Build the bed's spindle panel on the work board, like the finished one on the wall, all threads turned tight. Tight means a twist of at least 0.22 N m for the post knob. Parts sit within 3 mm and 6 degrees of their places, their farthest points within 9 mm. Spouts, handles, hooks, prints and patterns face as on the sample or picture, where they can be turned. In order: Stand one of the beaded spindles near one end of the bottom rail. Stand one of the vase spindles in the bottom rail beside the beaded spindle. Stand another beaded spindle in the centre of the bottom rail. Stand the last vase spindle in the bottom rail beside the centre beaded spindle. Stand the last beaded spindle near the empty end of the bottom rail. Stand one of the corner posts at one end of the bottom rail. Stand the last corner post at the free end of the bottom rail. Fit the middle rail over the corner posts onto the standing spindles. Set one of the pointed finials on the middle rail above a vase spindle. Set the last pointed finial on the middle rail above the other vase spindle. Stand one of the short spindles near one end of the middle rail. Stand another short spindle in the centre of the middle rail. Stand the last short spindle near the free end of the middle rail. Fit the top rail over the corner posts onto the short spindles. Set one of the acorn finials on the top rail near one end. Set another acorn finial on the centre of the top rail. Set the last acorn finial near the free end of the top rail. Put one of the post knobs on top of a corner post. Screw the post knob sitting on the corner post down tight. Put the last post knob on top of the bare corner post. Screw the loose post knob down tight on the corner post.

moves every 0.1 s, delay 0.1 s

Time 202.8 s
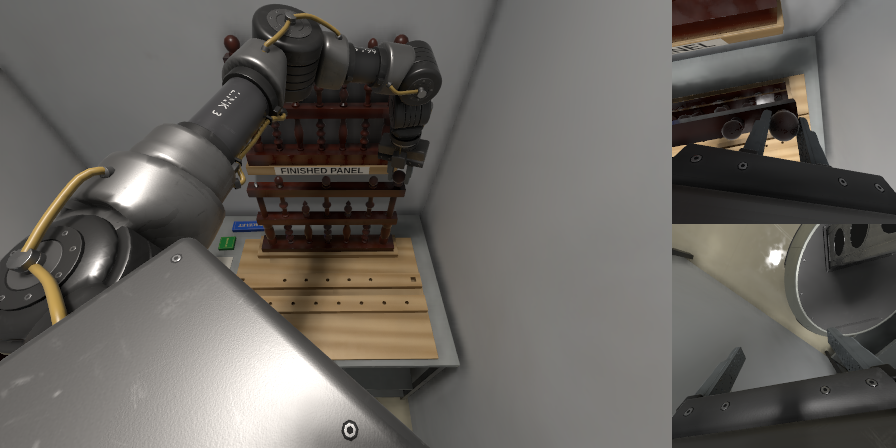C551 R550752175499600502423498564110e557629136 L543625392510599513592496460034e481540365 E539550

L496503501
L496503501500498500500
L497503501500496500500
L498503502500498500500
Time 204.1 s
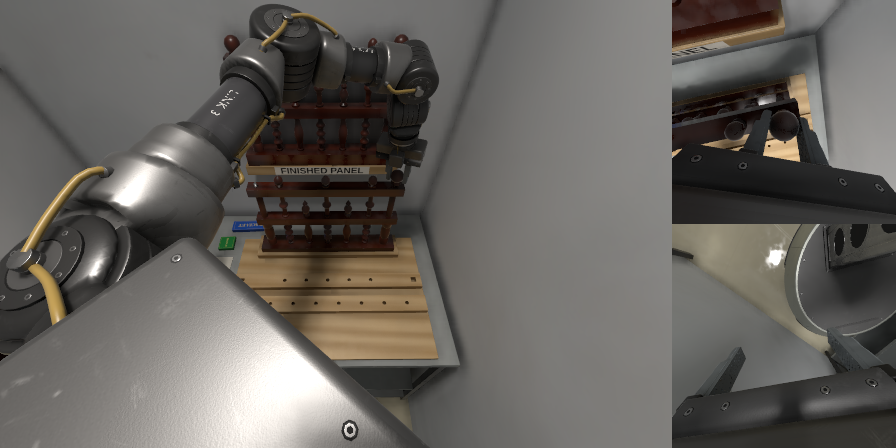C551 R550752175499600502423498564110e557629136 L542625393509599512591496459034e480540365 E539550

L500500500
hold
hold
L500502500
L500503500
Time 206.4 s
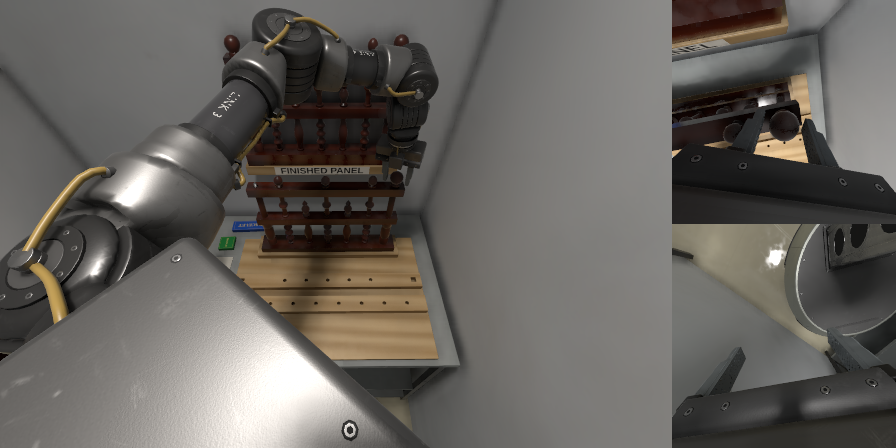C551 R550752175499600502423498564110e557629136 L541627393508599511593497464050e482542364 E539550

L501501499493484504500
L501500499493484503500
L500500499494485503500
L500500499497491502500
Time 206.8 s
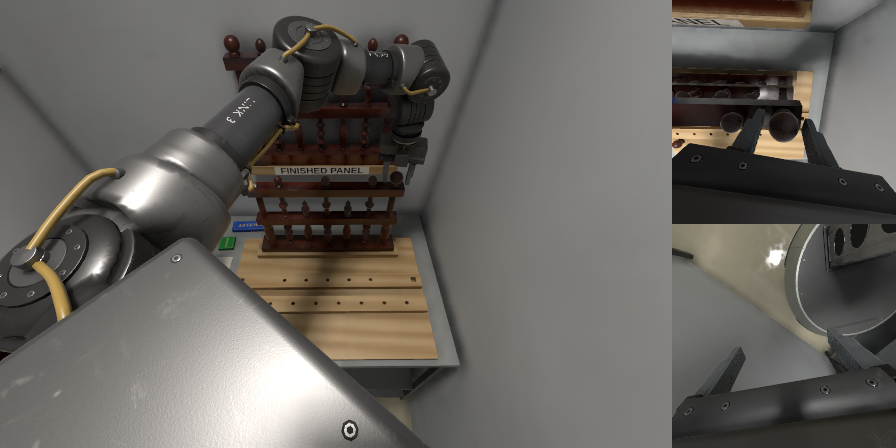C551 R550752175499600502423498564110e557629136 L541627393501600502599499486050e490544362 E539550

hold
hold
L499500500500500500500
hold
hold
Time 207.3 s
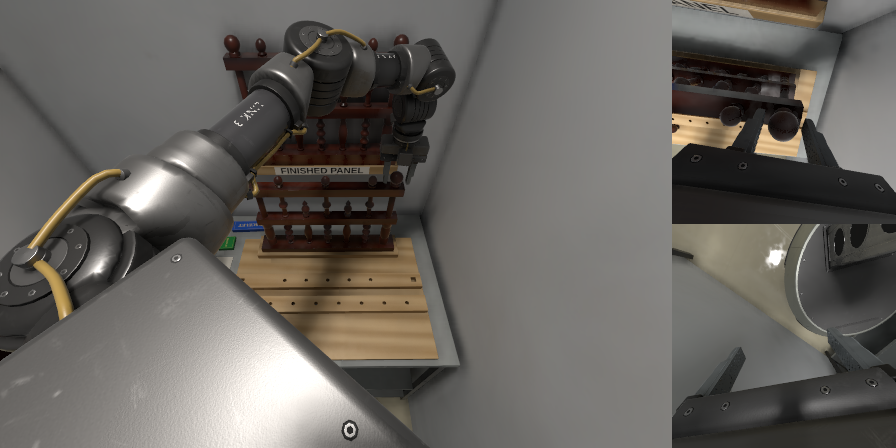C551 R550752175499600502423498564110e557629136 L541627393500600501600500491050e491544361 E539550

L499500500
hold
hold
hold
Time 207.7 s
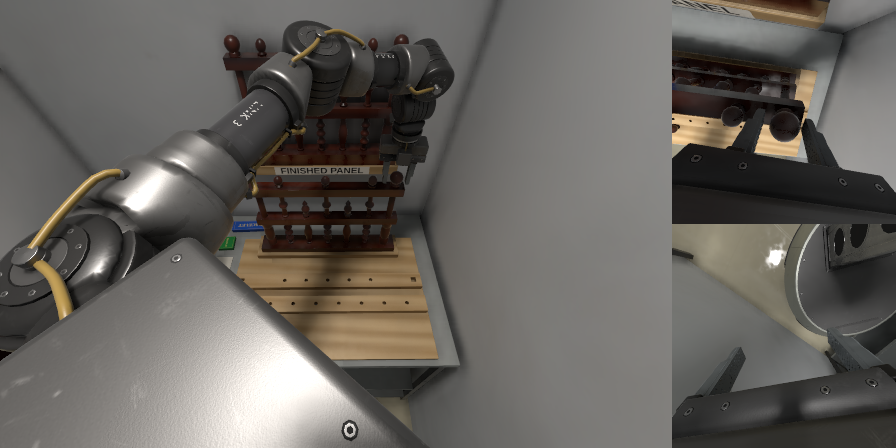C551 R550752175499600502423498564110e557629136 L541627393500600501600500491050e491544361 E539550

L500500500500522500480
L500500500500545500500e502490498
L500500500500559500500
L499499500500560501500
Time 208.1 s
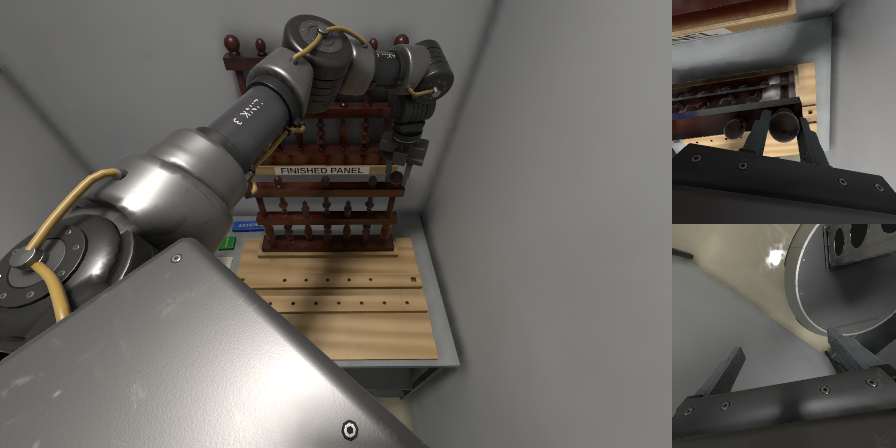C551 R550751175499600502423498564110e557629135 L541627393500600501584500445034e491541361 E539550

L499499500500559501500
L499499500500559501500
L499499500499560500500
L499499500499559500500e501497499
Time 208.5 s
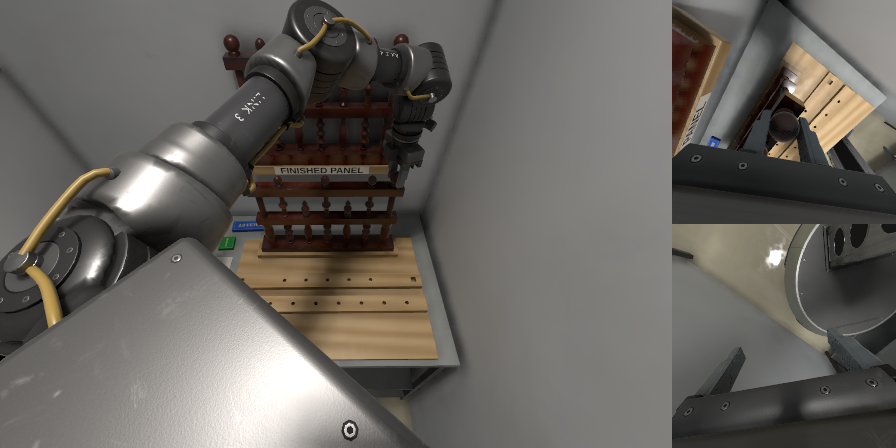C551 R550751175499600502423498564110e557629135 L541627393500600500517500402034e492537360 E539550

L499500500500560500500e501500500
L500500500500559500500e499503501
L500500500500559500500
L499500500500552500510e501500500
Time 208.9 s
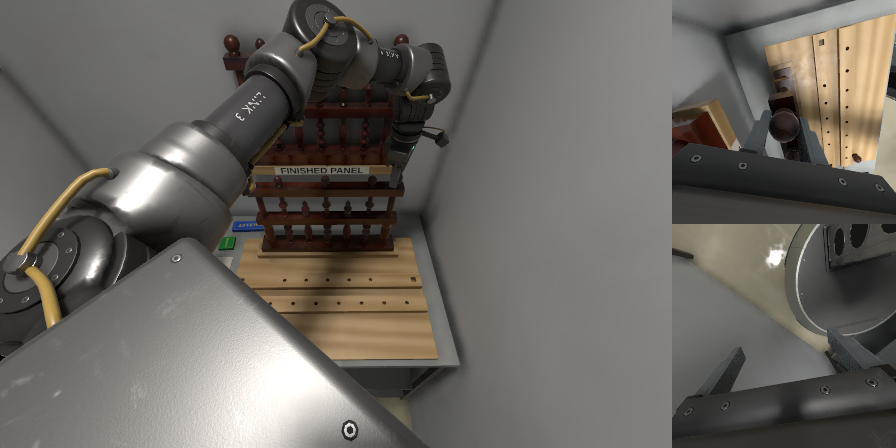C551 R550752175499600502423498564110e557629136 L541627393500600500440500420034e492538360 E539550

L499500499500515500500
L499500499500472500500
L500500500500447500500
L500499500500441500500e501509501
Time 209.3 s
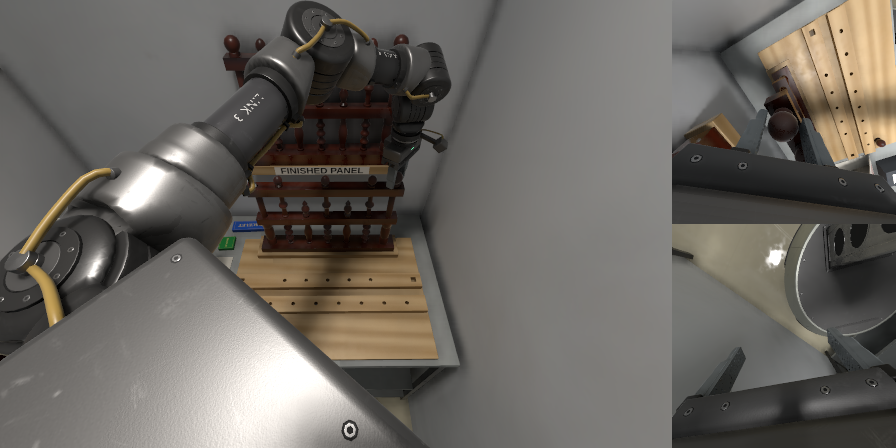C551 R550752175499600502423498564110e557629136 L541627393500600501454501411044e491540361 E539550

L500500500500441500500
L500500500500440500500e501503500
L500500500500440500500e502499499
L500500500500440500500e501497499
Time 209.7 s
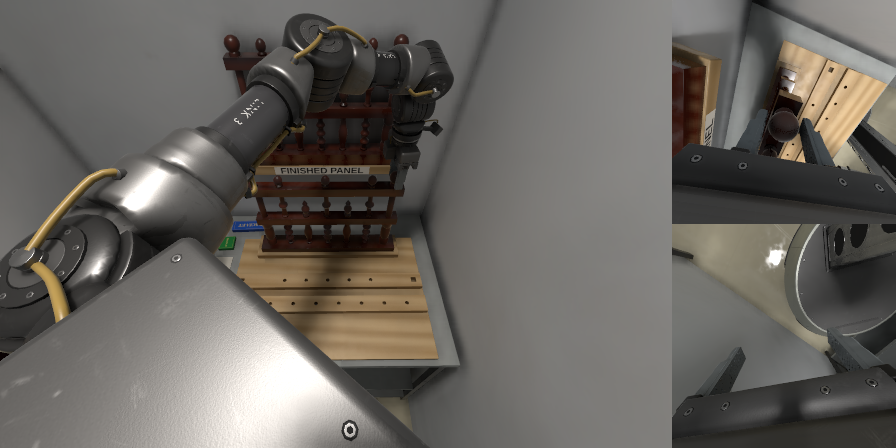C551 R550752175499600502423498564110e557629136 L541627393499600500533501406044e491542361 E539550

L500500500500440499500e500499500
L500500500500440500500e500501500
L500499500500440500500
L500500499500448500486e499505501
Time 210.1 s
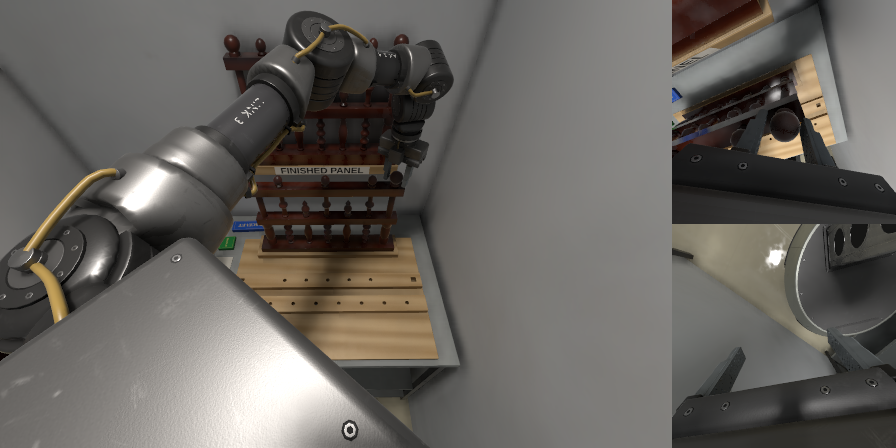C551 R550752175499600502423498564110e557629136 L541627393500600500592500460044e492542361 E539550

L500500500500487500500
L500500500500529500500
L500500500500554500500
L500500500500559500500
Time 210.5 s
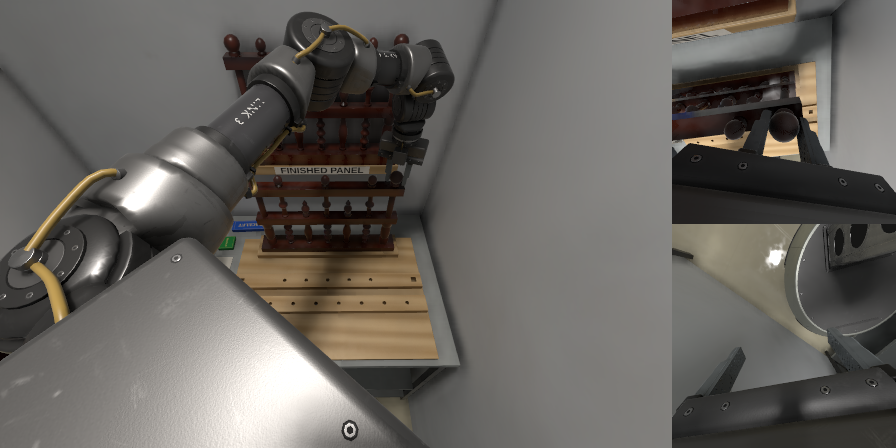C551 R550751175499600502423498564110e557629135 L541627393500600500584500446034e491541361 E539550

L500500500500560500500e502486497
L500500500500560500500e501490498
L500500500500559500500
L500500500500559500500e502498499
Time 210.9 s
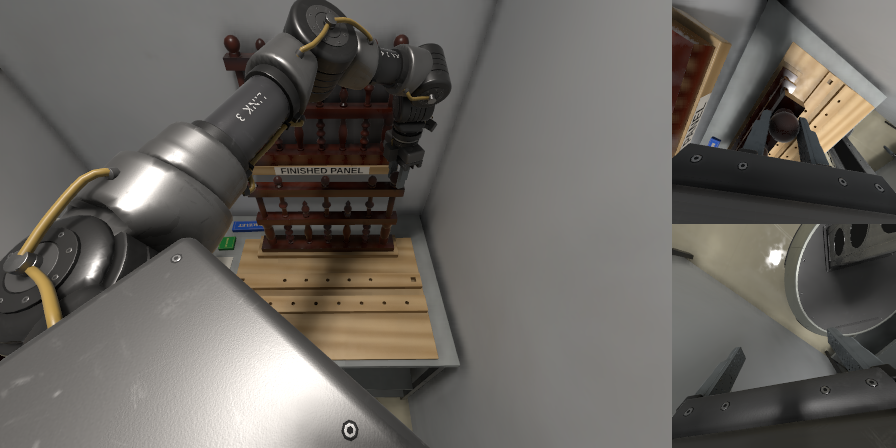C551 R550752175499600502423498564110e557629136 L541627393500600500517500402034e492537360 E539550

L500500500500560501500e501503500
L500500500500559501500
L500500500499559500500e501502500
L500500500499555500500
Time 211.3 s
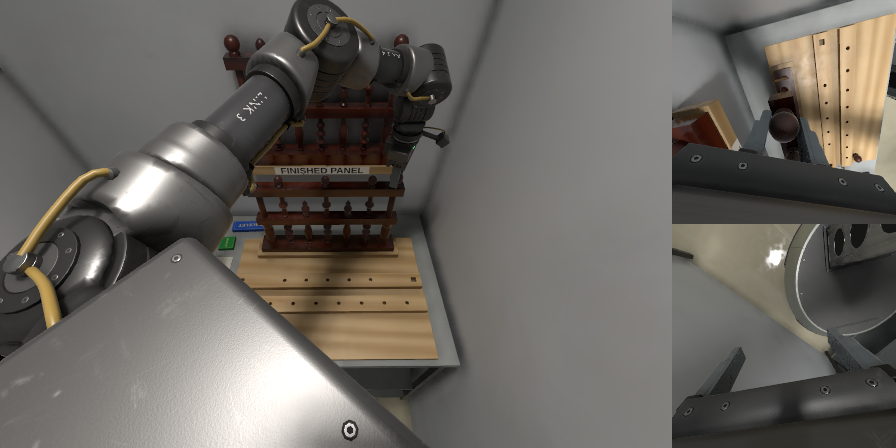C551 R550752175499600502423498564110e557629136 L541627393500600500440500420034e492537360 E539550

L500500500500537500500e501501500
L500500500500517500500
hold
hold
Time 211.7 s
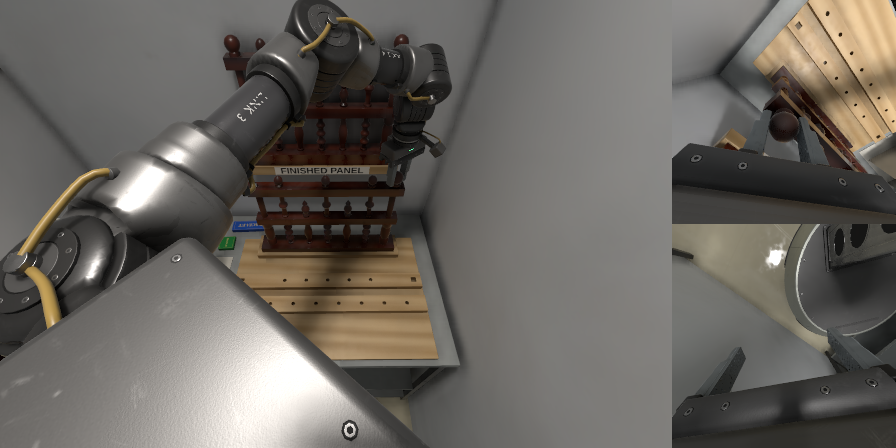C551 R550752175499600502423498564110e557629136 L541627393500600500417500444034e492538360 E539550

hold
hold
hold
L501500499
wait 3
L500500500500477500510
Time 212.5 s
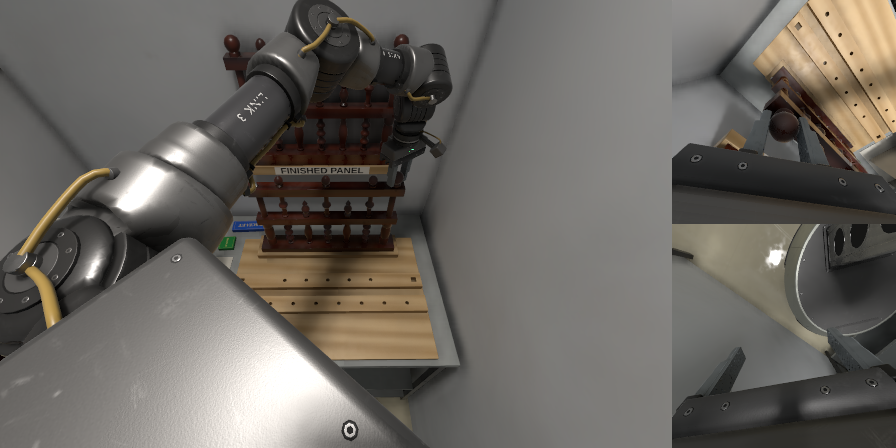C551 R550752175499600502423498564110e557629136 L542627393500600500417500444034e492538360 E539550

L500500500500454500500
L500500500500442500500
L500500500500441500500e498508502
L500500500500440500500e499504501
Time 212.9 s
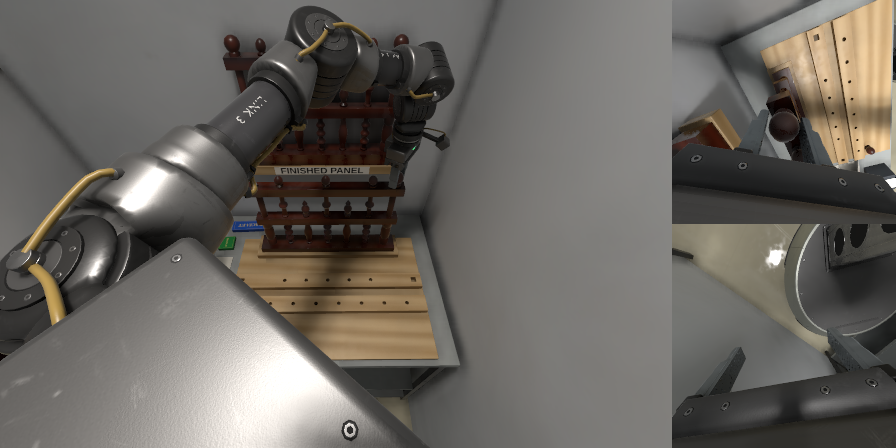C551 R550752175499600502423498564110e557629136 L542628393500600500463500407044e492542361 E539550

L500499500500441500500e500501500
L500500500500441500500e500500500
L500500500500441500500e500500500
L500500500500440500500e500500500
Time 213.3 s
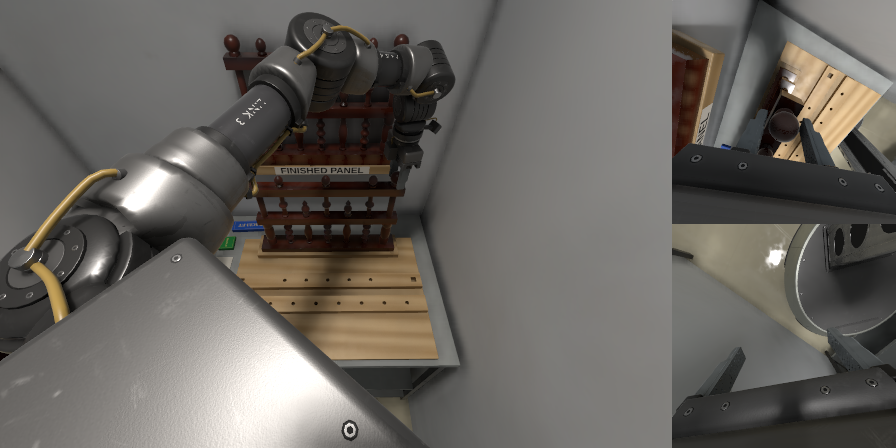C551 R550752175499600502423498564110e557629136 L542627393500600500542500409044e492542361 E539550

L500500500500440500500e500500500
L500500500500441500500
L500500500501448500486
L499501499500486500500
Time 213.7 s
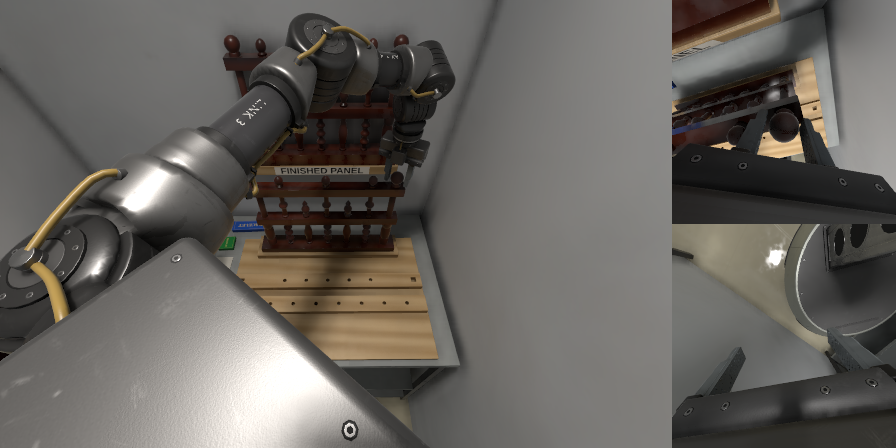C551 R550752175499600502423498564110e557629136 L542628393500600500595500469044e492544361 E539550

L500499500500528500500e499490499
L500499500500553500500
L500499499500560500500
L500499499500560500500
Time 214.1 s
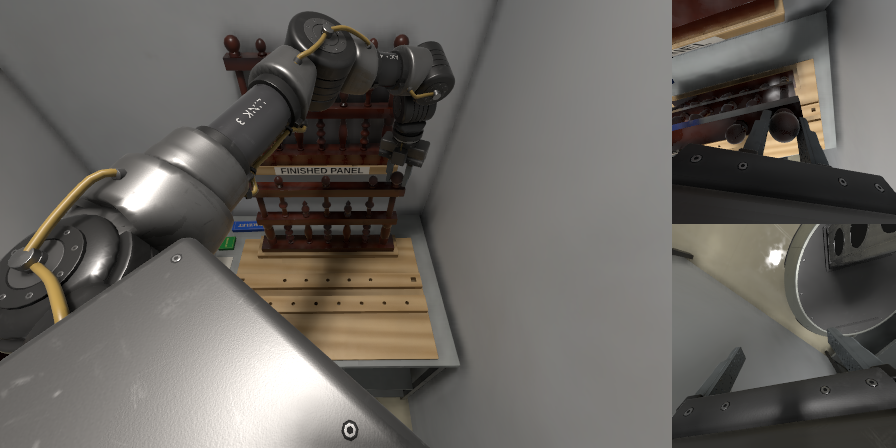C551 R550752175499600502423498564110e557629136 L542628393500600500578500438034e492540360 E539550

L500499500500560500500
L500499500500559500500e501496499
L500499500500560501500
L500499500500560501500e502500499
